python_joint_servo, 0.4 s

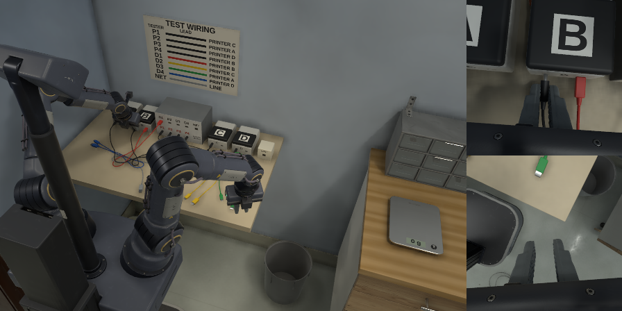R joints 28 -10 -10 125 -8 48 -66, 274 -384 135, 18 10 -98, 49 -87 0, 22. L joints 13 50 18 81 -60 34 37, 656 228 33, 45 0 -89, 0 -100 0, 10. Torso joints 516. Base. Camera -548 -595 1116, 72 21 -66, 31 -95 3
right.servo_j([0.497, -0.166, -0.182, 2.179, -0.138, 0.837, -1.152])
right.gripper.move(0.022)
left.servo_j([0.233, 0.874, 0.314, 1.412, -1.048, 0.592, 0.643])
left.gripper.move(0.010)
torso.move(0.516)
base.move(0.000, 0.000, 0.000)

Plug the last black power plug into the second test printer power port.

right.servo_j([0.496, -0.163, -0.180, 2.177, -0.139, 0.837, -1.149])
left.servo_j([0.231, 0.908, 0.326, 1.346, -1.032, 0.615, 0.606])
left.gripper.move(0.000)
